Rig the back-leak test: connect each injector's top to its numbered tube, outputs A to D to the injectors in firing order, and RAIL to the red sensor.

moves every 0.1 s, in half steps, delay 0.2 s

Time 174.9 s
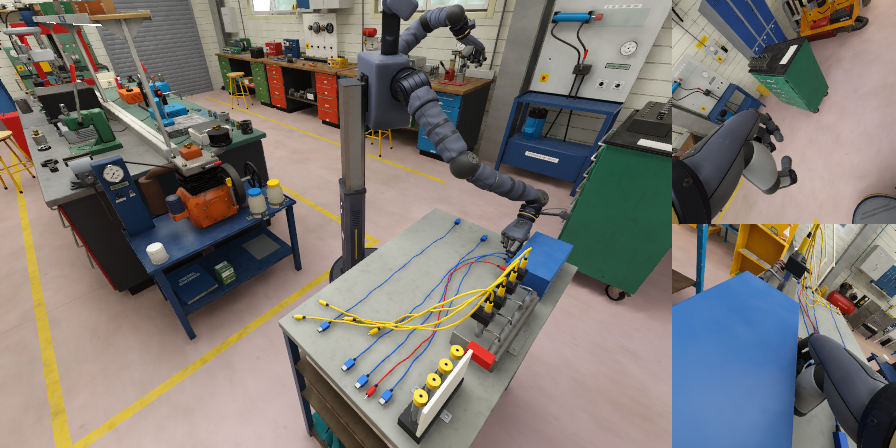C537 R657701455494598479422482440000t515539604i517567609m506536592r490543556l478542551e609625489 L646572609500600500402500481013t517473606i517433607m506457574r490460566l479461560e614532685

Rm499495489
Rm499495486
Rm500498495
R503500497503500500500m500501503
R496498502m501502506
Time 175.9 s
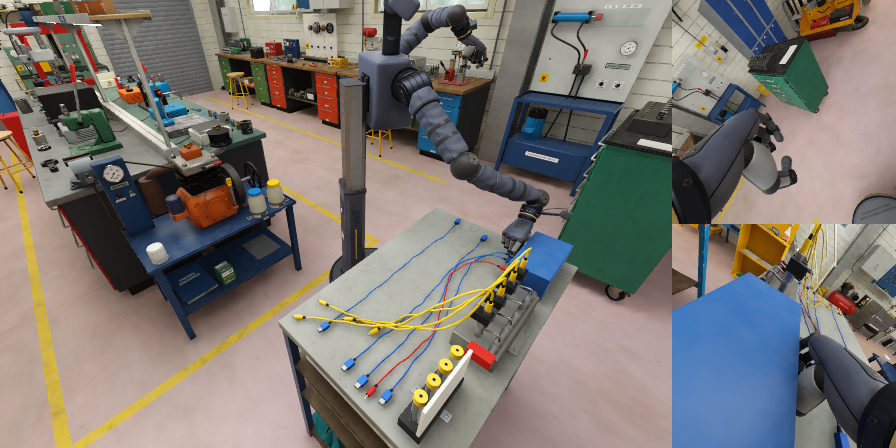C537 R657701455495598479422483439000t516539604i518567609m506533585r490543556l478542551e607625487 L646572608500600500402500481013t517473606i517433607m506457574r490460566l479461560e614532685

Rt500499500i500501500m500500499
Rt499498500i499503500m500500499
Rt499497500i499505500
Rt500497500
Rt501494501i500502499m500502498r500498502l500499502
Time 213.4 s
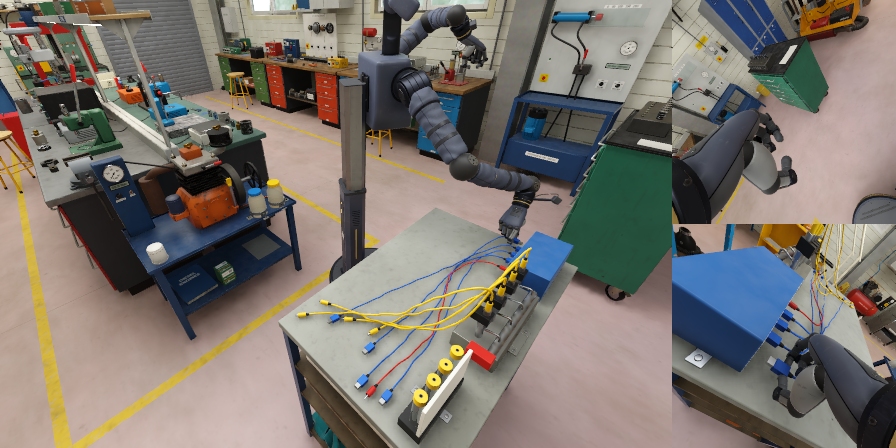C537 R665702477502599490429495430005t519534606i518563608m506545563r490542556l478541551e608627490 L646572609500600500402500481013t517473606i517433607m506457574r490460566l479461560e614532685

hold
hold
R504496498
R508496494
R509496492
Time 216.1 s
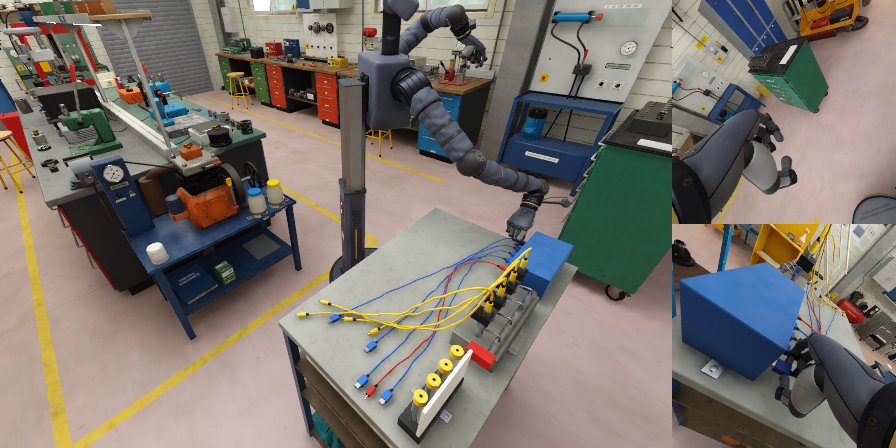C537 R669701472495598483430485431001t516536605i517565608m506540572r490543556l478541551e616627496 L646572609500600500402500481013t517473606i517433607m506457574r490460566l479461560e614532685

hold
hold
R505500494497504500500
R505500494494510500500
R509500492493514499500
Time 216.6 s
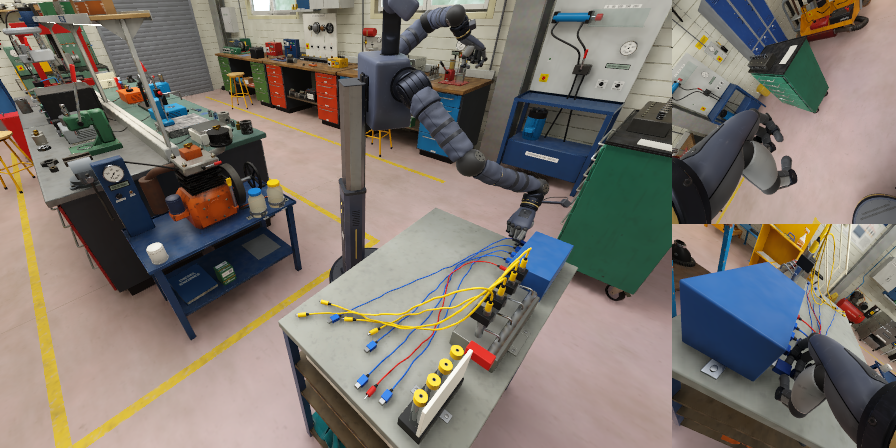C537 R669701472495598483429485431000t516536605i517565608m506535581r490543556l478541551e617627497 L646572609500600500402500481013t517473606i517433607m506457574r490460566l479461560e614532685

R512500489491514498500
R513498488494508498500m500498506
R515498486m500497507
hold
Rm499499508
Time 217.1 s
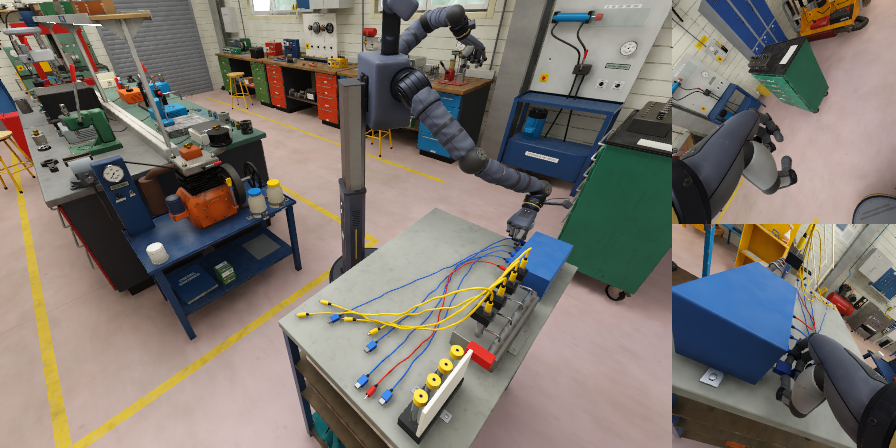C537 R669701472494597479423482439000t515536605i517565609m506535582r490543556l478541551e620627501 L646572609500600499402500481013t517473606i517433607m506457574r490460566l479461560e614532685

Rm499500509
R515500484m500502510
Rm500505510
hold
hold
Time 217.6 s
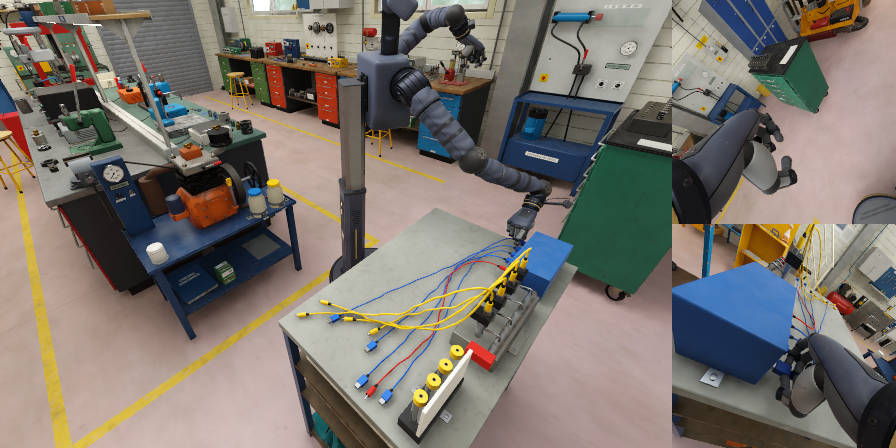C537 R670701472494598479423482439000t515536606i517564609m505530587r490543556l478541551e621627501 L645572609500600499402500481013t517473606i517433607m506457574r490460566l479461560e614532685

R517500481
R521500476
R524500473
R522500472
R520500475
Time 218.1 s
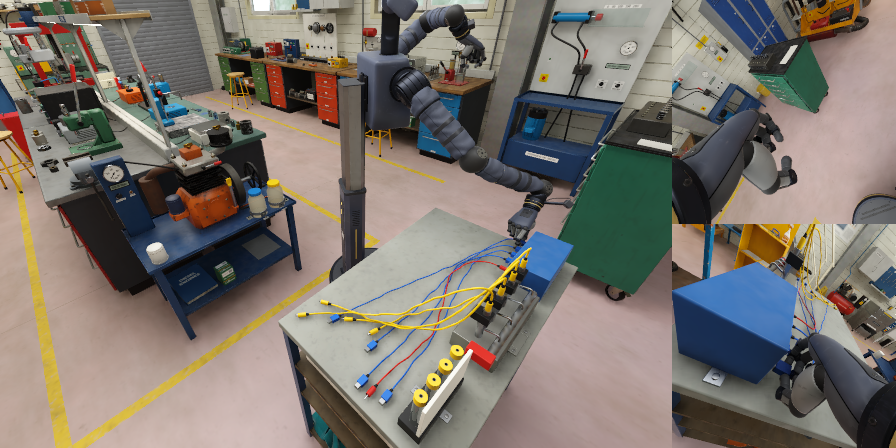C537 R671701472494598479423482439000t516537605i517565609m505531588r490543556l478541551e622627502 L645572610500600499402500481013t517473606i517433607m506457574r490460566l479461560e614532685

Rm501502498
Ri509464469m502502495
Rm502503494
R516500482m502502497
R517500481m501500501
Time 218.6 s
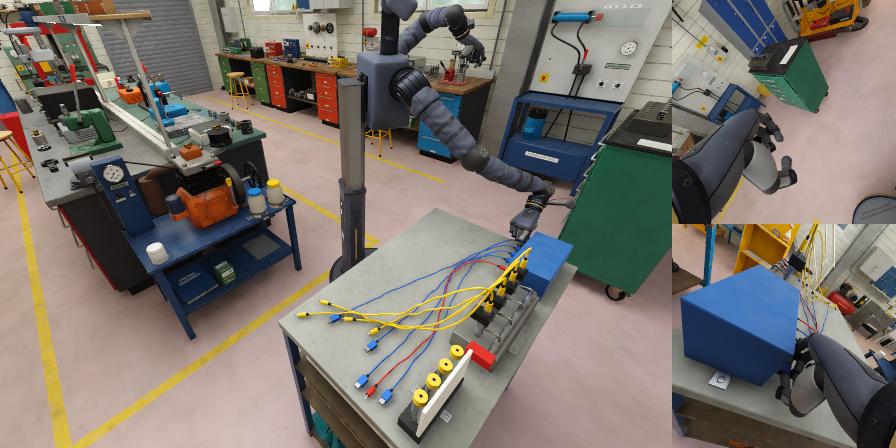C537 R671701471494598479423482439000t516538604i517566609m506533586r490543556l478541551e623626503 L645572610500600499402500481013t517473606i517433607m506457574r490460566l479461560e614532685

Rm499498507
R507500493m498498507
R497498503
R496500504501498501500
Rm500501503
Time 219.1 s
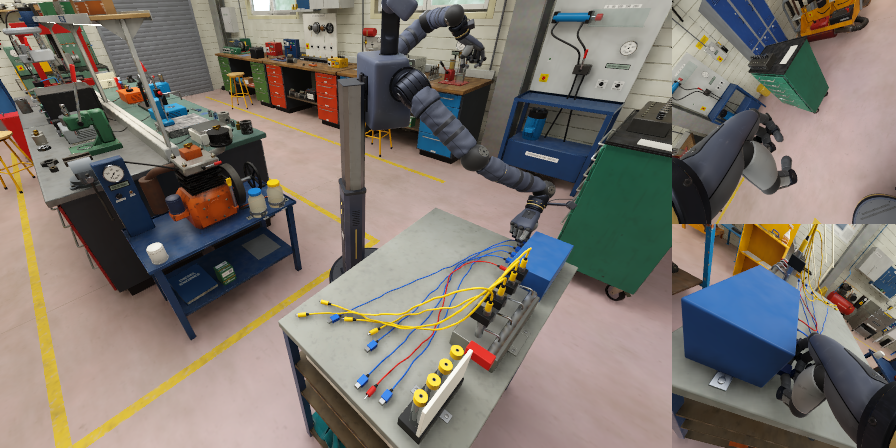C537 R671701470495597478423482439000t516538605i518566609m506532583r490543556l478541551e621626501 L646572609500600499402500481013t517473606i517433607m506457574r490460566l479461560e614532685

Rm500502505
R499498504m501504507
Rt503520486i506470479m501501503
Rt501507496i502488495m500501500
Rt500499500i500501500m499499497
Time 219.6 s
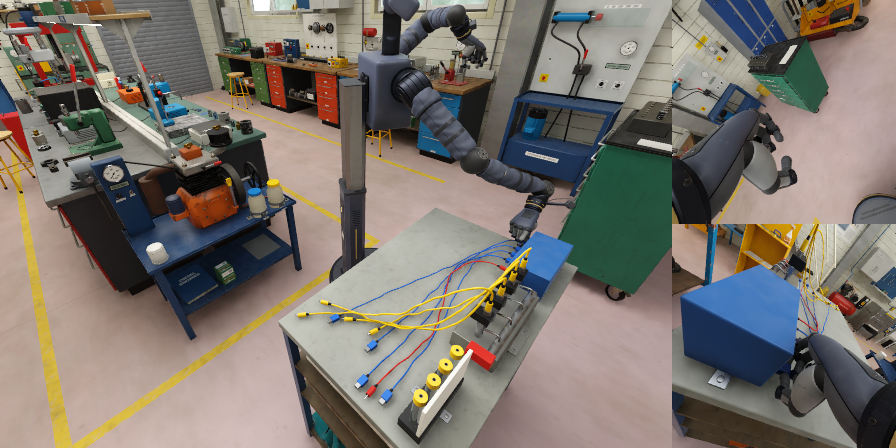C537 R671701471495598479423482438000t517538604i518566609m506533586r490543556l478541551e621627501 L646572609500600500402500481013t517473606i517433607m506457574r490460566l479461560e614532685

Rt500498500i500503500
Rt499497501i499504499
Rt499495500i499504499
Rt500491502i499504498m500505495r500499502l500500503
Rt500491502m501507494r500498506l500499503
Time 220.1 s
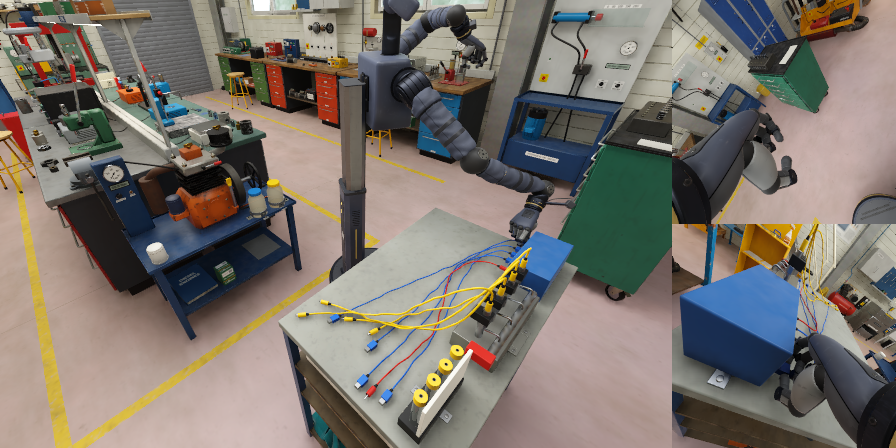C537 R671701471494598479423482438001t517535605i518569609m505532584r490543556l478541551e621627501 L646572609500600500402500481013t517473606i517433607m506457574r490460566l479461560e614532685

Rt501494501i500499499m501508494r500499504l501498506
Ri500497500m500504498
Rm500503498r500500502l500500503
R497494503t500499500m500503497l500500502
R498486506r500500502l500500502
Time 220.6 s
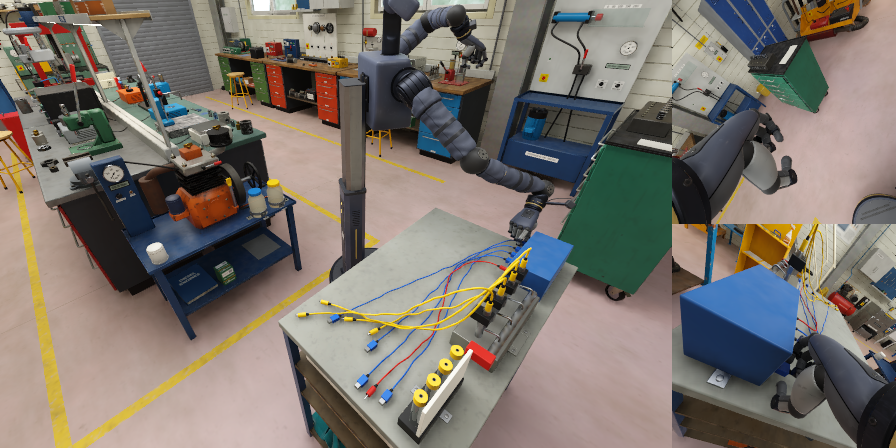C537 R671701471494598479423482438015t517525606i517570608m506541577r490541561l479539557e621627501 L646572609500600500402500481013t517473606i517433607m506457574r490460566l479461560e614532685

R495476509r500500502
R491470513500496500500e482490468
R485466516503490500500r500500502e470488458
R477466517506484500500
R470470519507476498500r500499501
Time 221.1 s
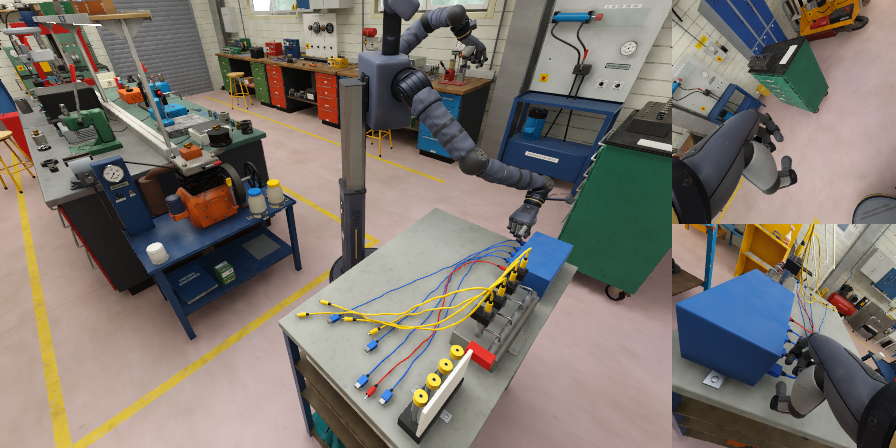C537 R670696474495598479425482437017t517525606i517569608m506543574r490541564l479539559e616625494 L646572609500600500402500481013t517473606i517433607m506457574r490460566l479461560e614532685

R464476519507470498500r500499501
R460480518507466498500
R459482520508464499500
R459482520508462499500
R462482519508462497500
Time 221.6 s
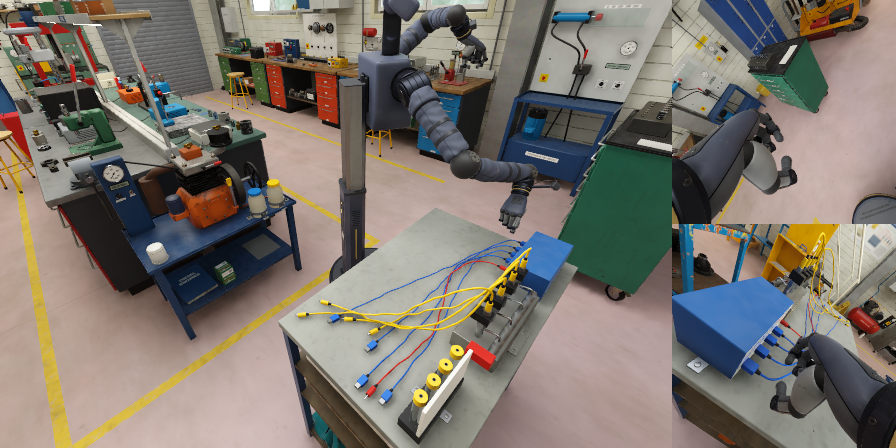C537 R662689478501599483441487421017t517525606i517569608m506543574r490540566l479540559e605621483 L646572609500600500402500481013t517473606i517433607m506457574r490460566l479461560e614532685

R460482518508464497500
R460482518508464499500
R460482518508464499500
R460482518508464499500
R460482518508464499500
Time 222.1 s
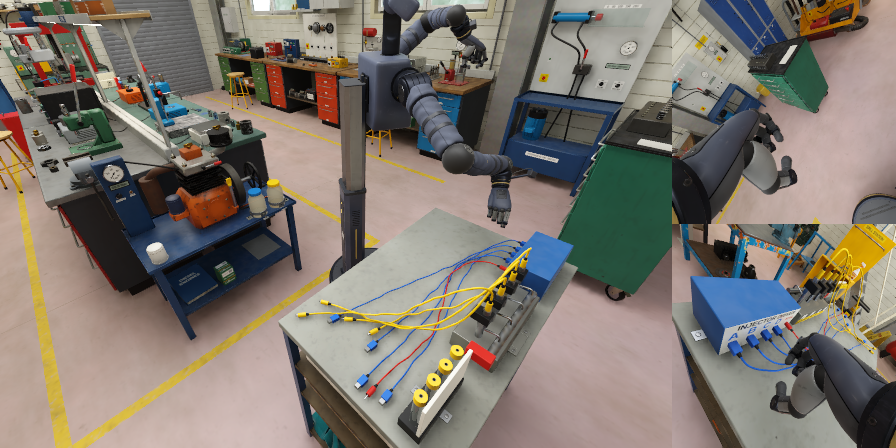C537 R651684484507599492472494404017t517525606i517569608m506543574r490540566l479540559e593609471 L646572609500600500402500481013t517473606i517433607m506457574r490460566l479461560e614532685

R463482518508464497500
R467484516507468498500
R471488512506474500500
R479492508506482500500
R486494507503488500500
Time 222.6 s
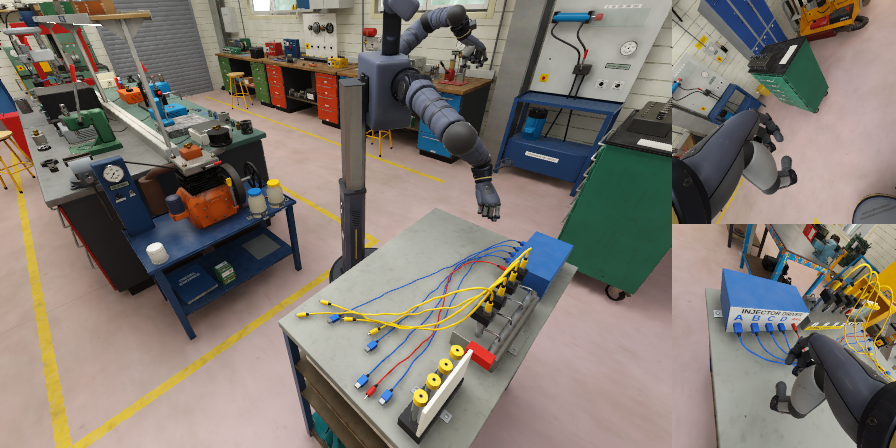C537 R641680489510599502505501400017t517525606i517569608m506543574r490540566l479540559e589590464 L646572609500600500402500481013t517473606i517433607m506457574r490460566l479461560e614532685

hold
hold
hold
hold
hold
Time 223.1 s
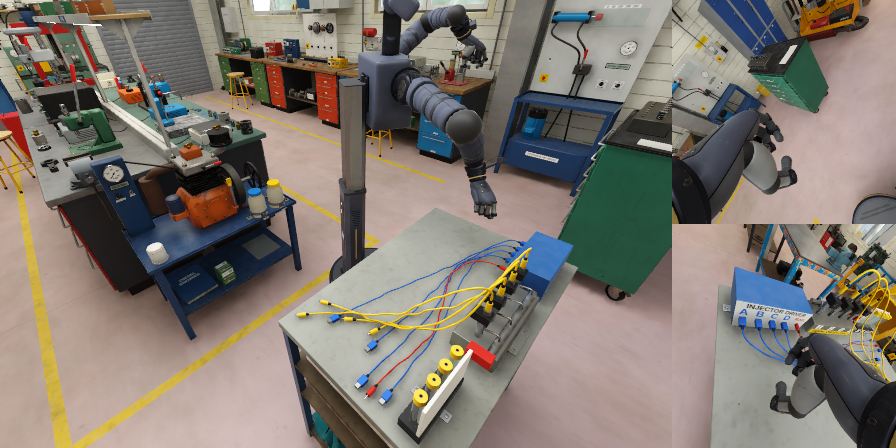C537 R638678490510599505515504401017t517525606i517569608m506543574r490540566l479540559e590583463 L646572609500600500402500481013t517473606i517433607m506457574r490460566l479461560e614532685

R501500499
hold
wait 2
B498500500
B493500500
B484500500
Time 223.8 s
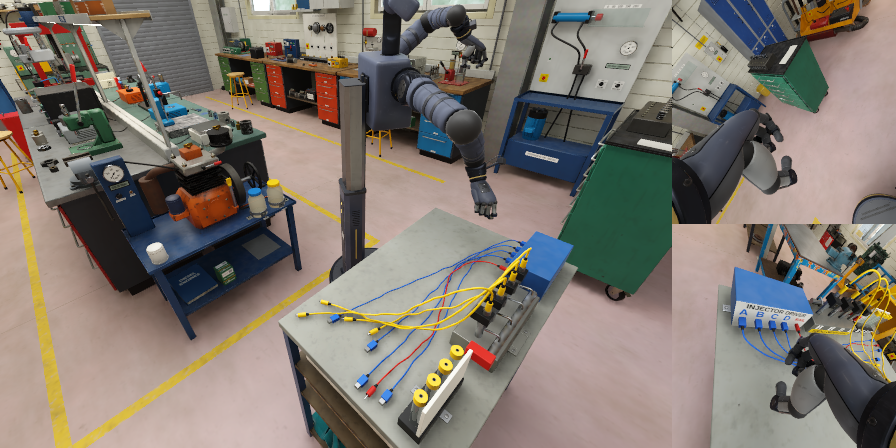C537 R638678490510599505514504401017t517525606i517569608m506543574r490540566l479540559e590583463 L646572609500600500402500481013t517473606i517433607m506457574r490460566l479461560e614532685

B475500500
R493498499501500499500 B467500499
B460500498
B454500498
R497498500 B448500499
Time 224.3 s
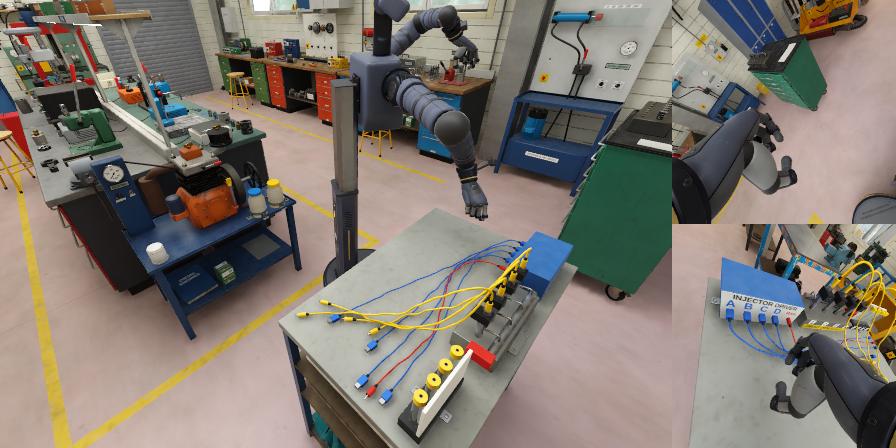C537 R627679488510599505515504401017t517525606i517569608m506543574r490540566l479540559e580583461 L635572607500600500402500481013t517473606i517433607m506457574r490460566l479461560e604532683

B442500500
B437500500
B434500500
B431500500
B429500500
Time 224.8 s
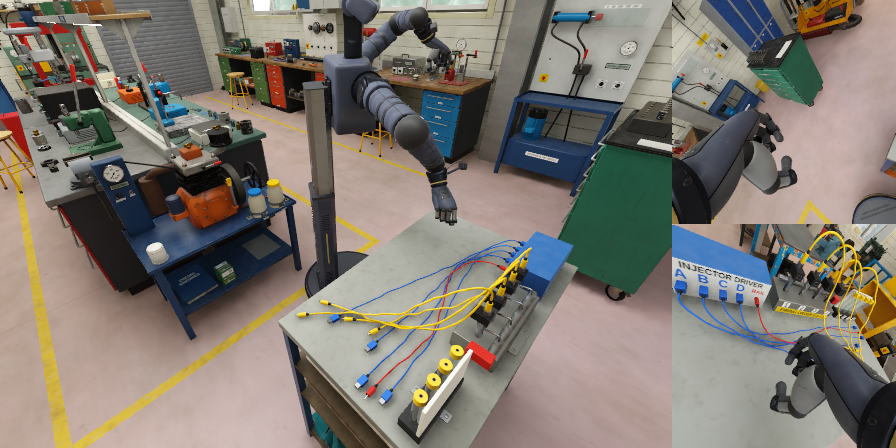C537 R593678482510599505514504401017t517525606i517569608m506543574r490540566l479540559e544582454 L601572600500600500402500481013t517473606i517433607m506457574r490460566l479461560e569532676

B429500500
B430500500
B431500500
B433500500
B437500500
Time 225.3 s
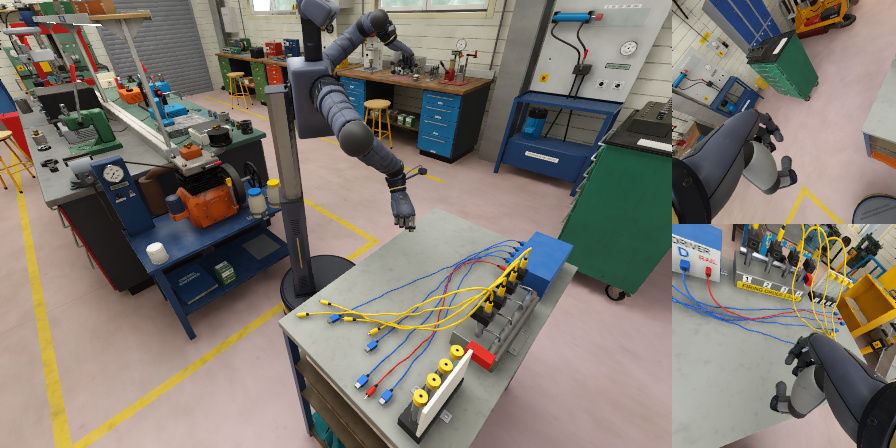C537 R558678475510599506514504401017t517525606i517569608m506543574r490540566l479540559e514582448 L566572594500600500402500481013t517473606i517433607m506457574r490460566l479461560e538532670

B442500500
B447500500
B453500500
B459500500
B467500500
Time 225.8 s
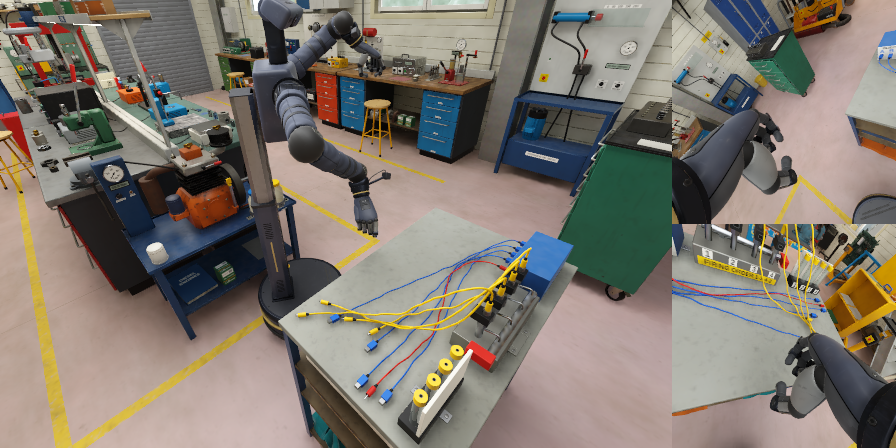C537 R524678469510599506514504401017t517525606i517569608m506543574r490540566l479540559e476582441 L532572587500600500402500481013t517473606i517433607m506457574r490460566l479461560e501532663

B475500500
B483500500
B491500501
B498500499
B501500495
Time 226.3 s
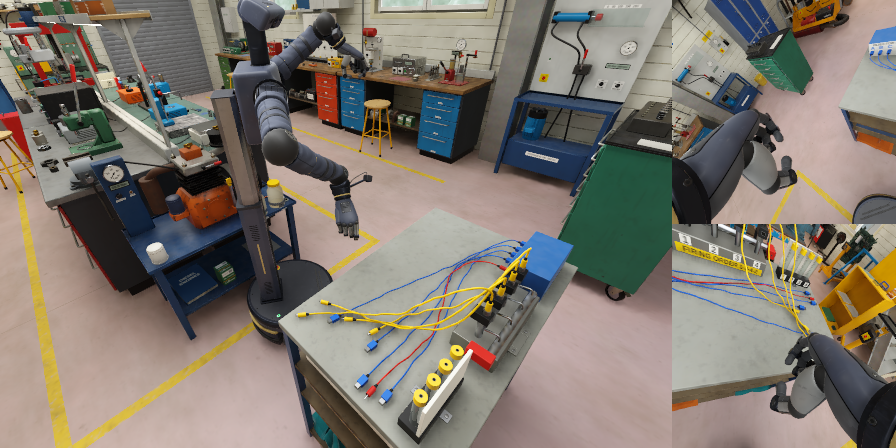C537 R512678466510599506514504401017t517525606i517569608m506543574r490540566l479540559e464582439 L520572585500600500402500481013t517473606i517433607m506457574r490460566l479461560e489532661

B501500489
B500500482
B500500475
R494500498 B500500469
B500500464
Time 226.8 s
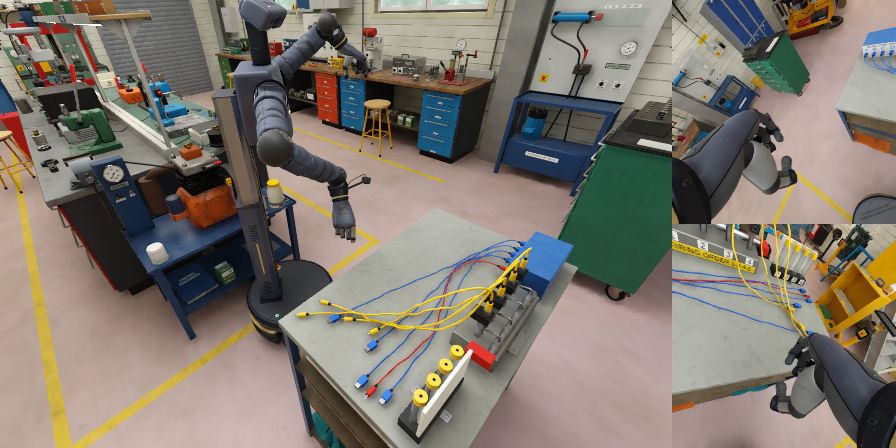C537 R507678462510599505509504401017t517525606i517569608m506543574r490540566l479540559e458582437 L522572580500600500401500487013t517473606i517433607m506457574r490460566l479461560e493532657

B500500459
L503500500 B500500454
B500500449
L497500497 B500500444
R497500497 B500500439
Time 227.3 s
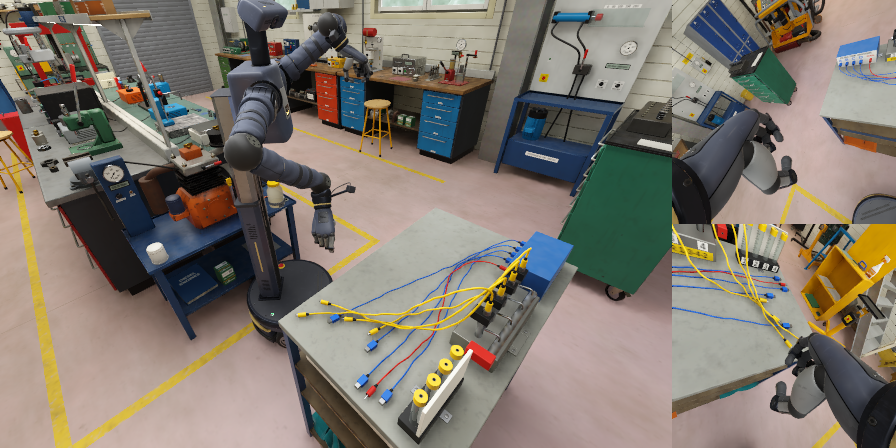C537 R488678449511599503493504400017t517525606i517569608m506543574r490540566l479540559e435582432 L522572563500600500400500503013t517473606i517433607m506457574r490460566l479461560e506532644

B499500434
B499500431
B500500428
B500500425
B500500422
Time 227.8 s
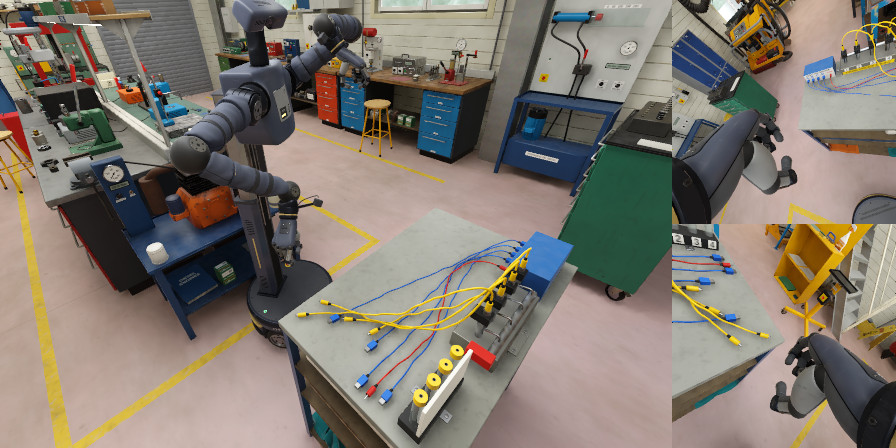C537 R459678437511599501471504404017t517525606i517569608m506543574r490540566l479540559e408582432 L517572540500600500403500525013t517473606i517433607m506457574r490460566l479461560e519532625

B500500419
B500500417
B500500416
R499498501 B500500415
R499498501 B500500414
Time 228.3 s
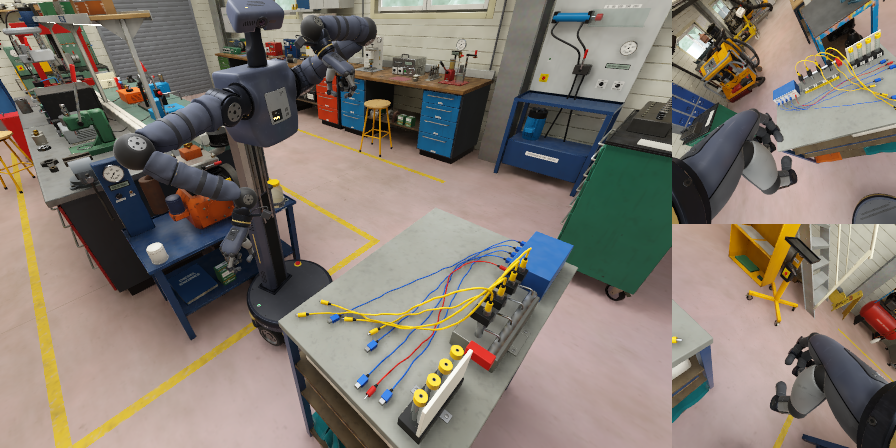C537 R413679431511599497441504419017t517525606i517569608m506543574r490540566l479540559e359582445 L501572510500600500417500555013t517473606i517433607m506457574r490460566l479461560e531532587

B500500414
B500500415
B500500415
B500500416
B500500417
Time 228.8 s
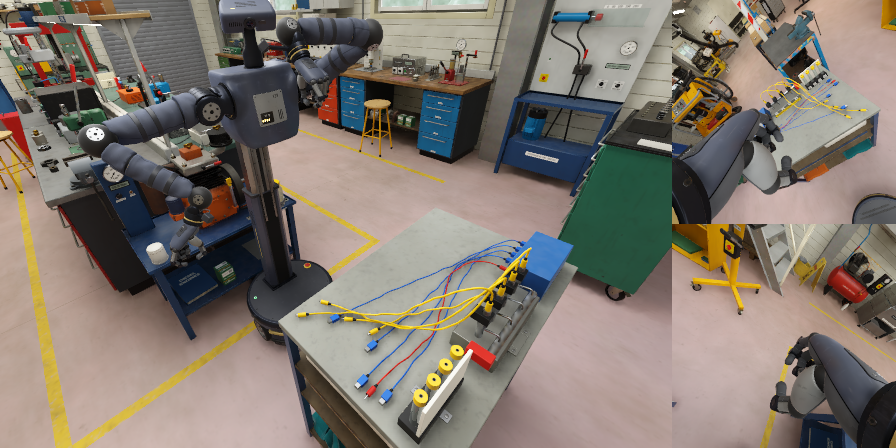C537 R372678439510599494421504439017t517525606i517569608m506543574r490540566l479540559e329581464 L480572489500600500436500577013t517473606i517433607m506457574r490460566l479461560e531532557

B500500420
B500500422
B500500425
B500500428
B500500432
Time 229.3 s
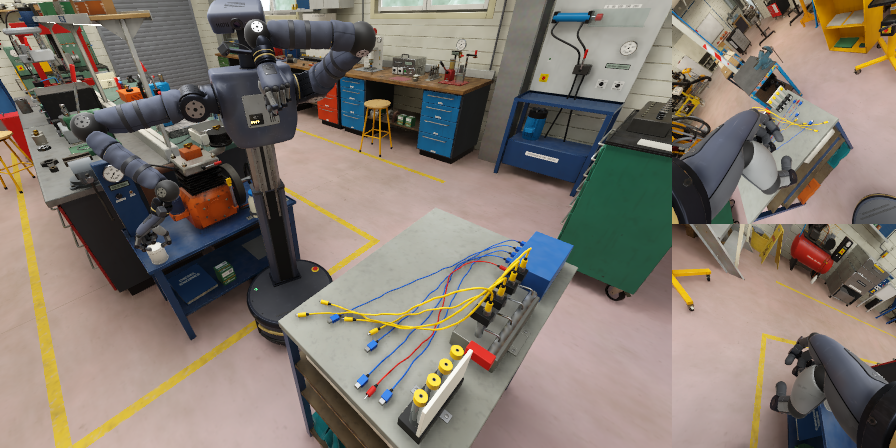C537 R331678461507599491405504469017t517525606i517569608m506543574r490540566l479540559e296581503 L450572473500600500465500594013t517473606i517433607m506457574r490460566l479461560e519532518

B500500436
B500500440
R503500500 B500500445
B500500450
B500500455
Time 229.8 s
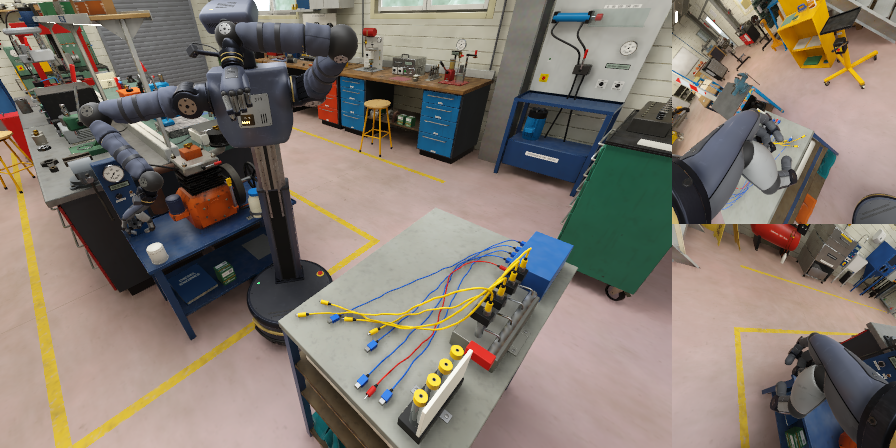C537 R310678483505599490401504490017t517525606i517569608m506543574r490540566l479540559e285581529 L427572469500600500486500599013t517473606i517433607m506457574r490460566l479461560e507532499

B500500460
B500500465
R501498499 B500500471
L503500500 B500500477
B500500483
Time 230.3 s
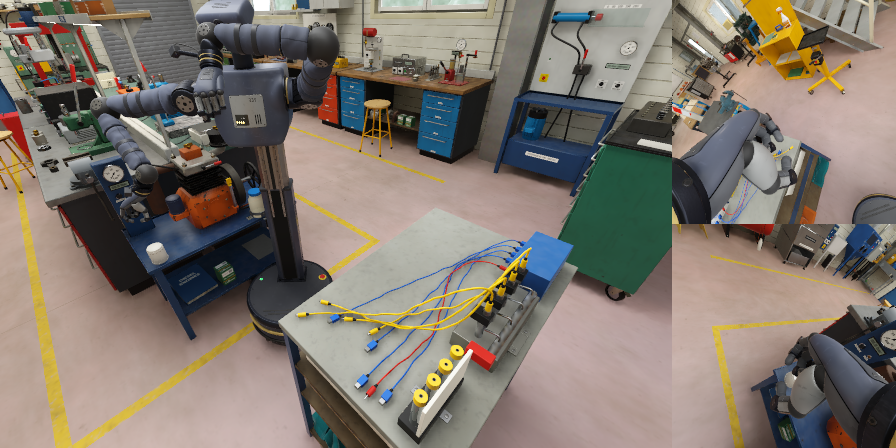C537 R297678502503599489400504506017t517525606i517569608m506543574r490540566l479540559e280582554 L410572469500600500502500600013t517473606i517433607m506457574r490460566l479461560e492532484

R501500499 B500500489
L503500500 B500500495
B504500499
B512500500
B523500500
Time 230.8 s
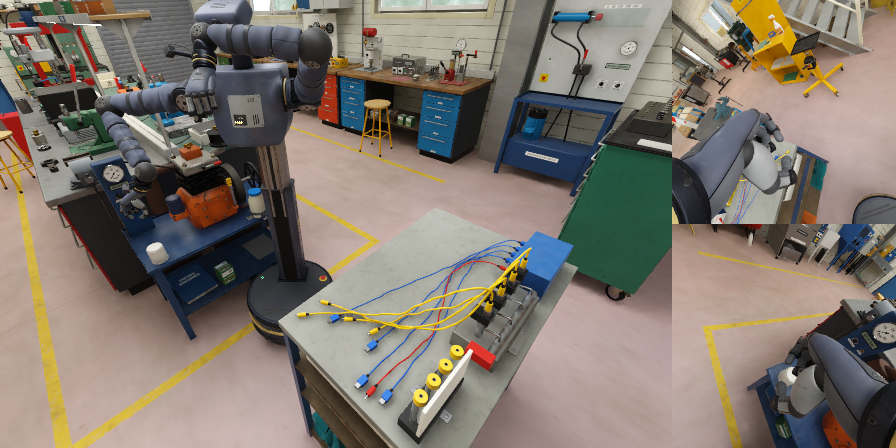C537 R294678506503599489401504510017t517525606i517569608m506543574r490540566l479540559e279582559 L407572469500600500506500600013t517473606i517433607m506457574r490460566l479461560e489532481

B533500501
B543500501
B551500501
B557500500
R501500499 B562500500
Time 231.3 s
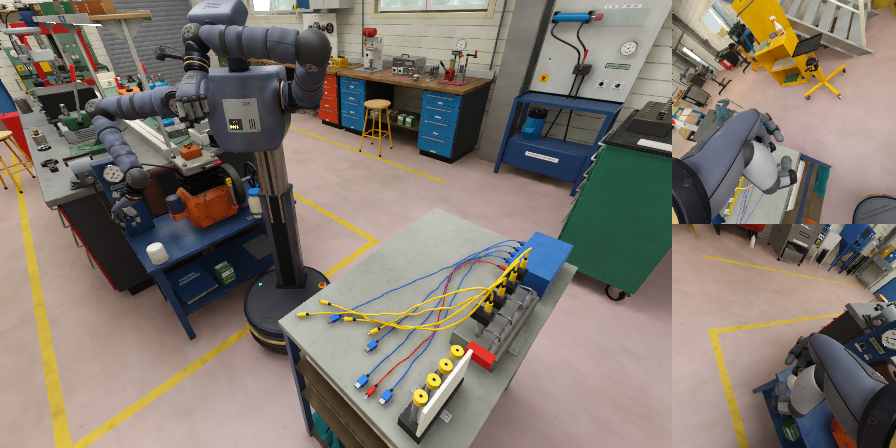C537 R293678486503599489401504510017t517525606i517569608m506543574r490540566l479540559e278582540 L406572450500600500506500600013t517473606i517433607m506457574r490460566l479461560e487532462

B566500500
B568500501
B568500500
B566500500
B562500500
